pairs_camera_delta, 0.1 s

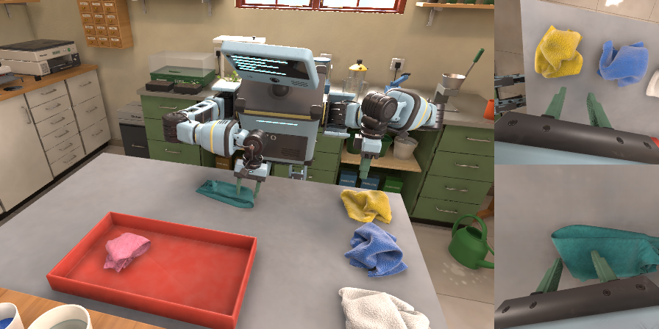R 0 103 1109, -14 85 51, -98 -18 3, 55. L 361 19 942, -1 86 51, -29 48 -83, 40. Base. Camera 1476, 2 -86 -50

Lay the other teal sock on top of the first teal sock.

R: position x=+0 y=+10 z=+6 rotation rx=-0.1 ry=+0.0 rz=+0.0 | L: position x=+0 y=+0 z=+0 | base forward=+0 left=+0 turn_left=+0.0
